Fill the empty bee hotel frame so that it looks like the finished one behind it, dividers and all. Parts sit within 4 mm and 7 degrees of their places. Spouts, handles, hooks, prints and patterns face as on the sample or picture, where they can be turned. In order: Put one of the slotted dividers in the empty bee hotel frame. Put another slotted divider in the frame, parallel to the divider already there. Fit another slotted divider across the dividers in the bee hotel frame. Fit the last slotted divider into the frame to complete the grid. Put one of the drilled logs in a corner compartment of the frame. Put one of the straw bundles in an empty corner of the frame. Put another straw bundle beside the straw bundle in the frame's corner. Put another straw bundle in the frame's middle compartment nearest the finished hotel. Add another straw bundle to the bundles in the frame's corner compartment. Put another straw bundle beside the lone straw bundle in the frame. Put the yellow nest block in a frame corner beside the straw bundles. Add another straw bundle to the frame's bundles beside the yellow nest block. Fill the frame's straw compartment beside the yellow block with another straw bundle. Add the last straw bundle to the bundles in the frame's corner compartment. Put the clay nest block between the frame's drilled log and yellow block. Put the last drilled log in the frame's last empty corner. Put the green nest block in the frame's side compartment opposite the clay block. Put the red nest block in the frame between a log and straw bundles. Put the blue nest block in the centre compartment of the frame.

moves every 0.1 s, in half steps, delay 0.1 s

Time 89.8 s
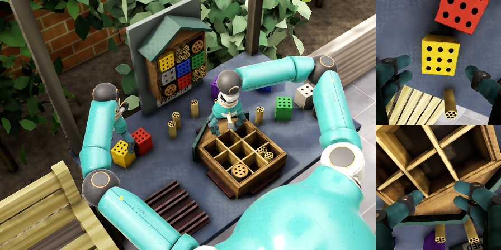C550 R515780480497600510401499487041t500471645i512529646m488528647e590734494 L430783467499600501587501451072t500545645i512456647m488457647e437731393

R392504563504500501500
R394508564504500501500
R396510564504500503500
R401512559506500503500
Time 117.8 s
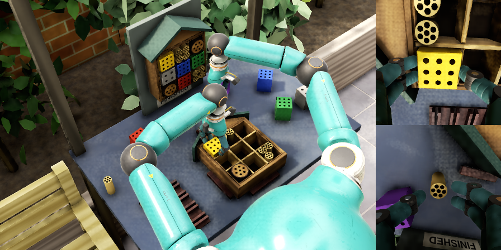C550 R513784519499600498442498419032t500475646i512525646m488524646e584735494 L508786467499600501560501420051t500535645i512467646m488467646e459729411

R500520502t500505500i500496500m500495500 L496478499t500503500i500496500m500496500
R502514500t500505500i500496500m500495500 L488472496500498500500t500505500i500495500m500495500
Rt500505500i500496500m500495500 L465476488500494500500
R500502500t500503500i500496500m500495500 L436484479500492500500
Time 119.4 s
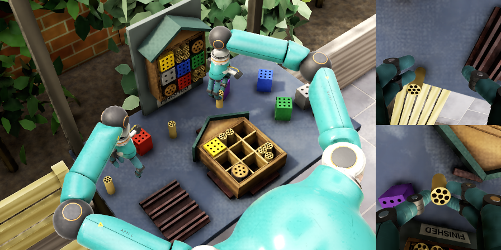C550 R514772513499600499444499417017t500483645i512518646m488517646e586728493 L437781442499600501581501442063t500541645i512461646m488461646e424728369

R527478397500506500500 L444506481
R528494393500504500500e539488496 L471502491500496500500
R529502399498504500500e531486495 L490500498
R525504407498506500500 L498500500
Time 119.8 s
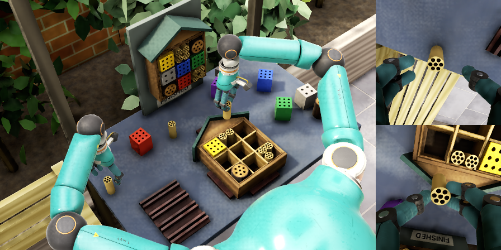C550 R520766491498600500441499419017t500483645i512518646m488517646e595724492 L424783438499600501584501446063t500541645i512461646m488461646e421729363

R518508430
R509508457
R505508481
R503506494
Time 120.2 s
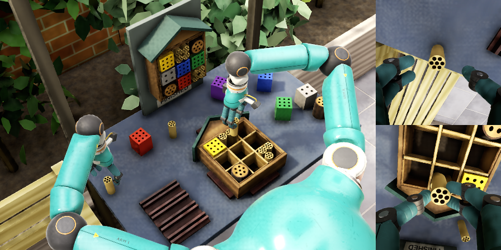C550 R524767476498600499439498421017t500483645i512518646m488517646e598723492 L423783437499600501584501446063t500541645i512461646m488461646e421729362

R500504500
R498502500498500500500
hold
hold
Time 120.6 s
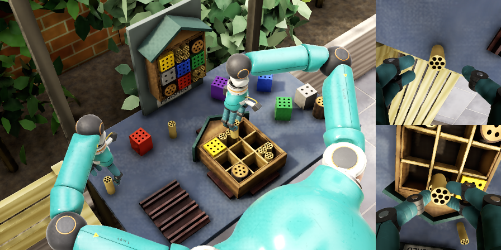C550 R525768475499600498439498421017t500483645i512518646m488517646e598723492 L423783438499600501584501446063t500541645i512461646m488461646e421729362

hold
R504506503 Lt500492500i500508500m500508500
R506512503 Lt500498500i500502500m500502500
R504516503 Lt500494500i500504500m500504500
R500518500 Lt500495500i500505500m500505500
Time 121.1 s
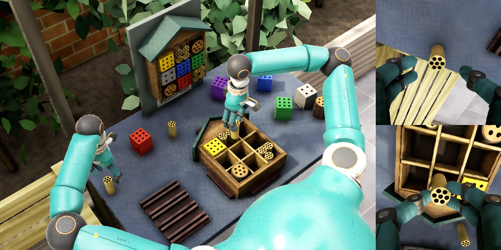C550 R525769475499600498439498421017t500483645i512518646m488517646e599724492 L423783438499600501584501446055t500537645i512464646m488465646e421729362

R500522500 Li500505500m500505500
R500526500 Lt500495500i500505500m500505500
R502532500 Lt500498500i500501500m500501500
R500536500 Lt500494499i500504499m500504499
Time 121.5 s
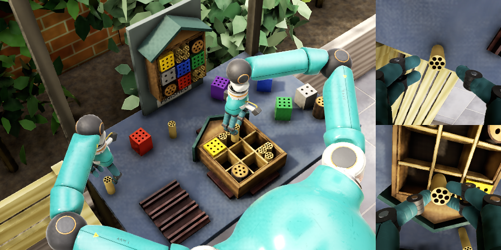C550 R525774475499600498439498421017t500483645i512518646m488517646e599726492 L423783438499600501584501446046t500532645i512469646m488469646e421729363

R500538500 Lt500499500i500501500m500501500
R500536500 Lt500495499i500504499m500504499
R500530500 Lt500501501i500501501m500500501
R500520500
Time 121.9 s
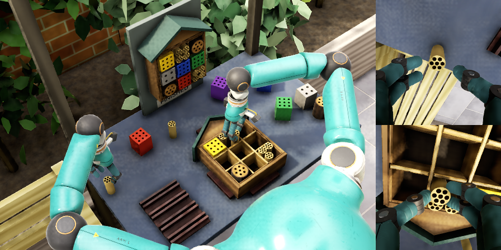C550 R525782475499600498439498421017t500483645i512518646m488517646e600730493 L423783438499600501584501446040t500528645i512471646m488471646e421729362

R500510500
Lt500501500
hold
R500500500
Rt500508498i500494499m500493498
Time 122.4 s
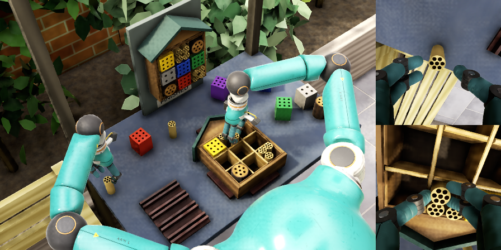C550 R525785476499600498439498421017t500483645i512518646m488517646e600731493 L423783438499600501584501446041t500529646i512472647m488471647e421729362

Rt500503499i500498499m500498499
Rt500499500i500501500m500501500
Rt500498500i500502500m500502500
Rt500497500i500503500m500503500
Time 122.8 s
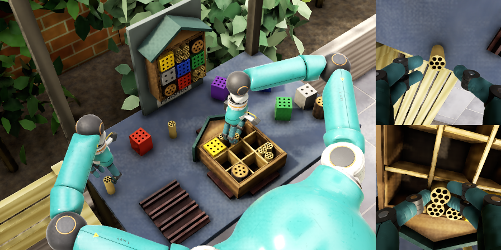C550 R525785476499600498439498421020t500482646i512520646m488518647e600731493 L423783438499600501584501446041t500529646i512472647m488471647e421729362

Rt500496500i500504500m500504500
Rt500490500i500509500m500509500
Ri500506500
Ri500504500
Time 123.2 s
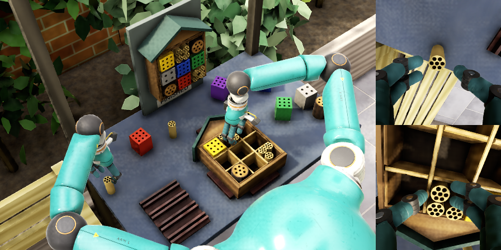C550 R525785476499600498439498421034t500475646i512526646m488525647e600731493 L423783438499600501584501446041t500529646i512472647m488471647e421729362

hold
Ri500501500
R500496500e500492500
R500490500e501488496
R493482503
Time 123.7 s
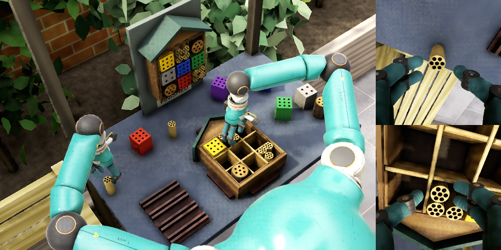C550 R525785476499600498439498421040t500471646i512528646m488528647e600731493 L423783438499600501584501446041t500529646i512472647m488471647e421729362

R485476506
R457476513500502500500
R431486523500504500500
R408496531500506500500
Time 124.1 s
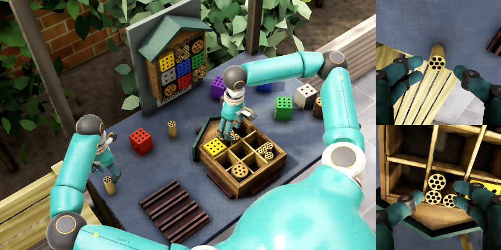C550 R521780477498600498439497421041t500471646i512528646m488528647e595729493 L423783438499600501584501446041t500529646i512472647m488471647e421729363

R393500535500508500500
R391504537500508500500e397504485
R389508536502506500500e392504476
R391510537502506500500e394506466 Le504494499
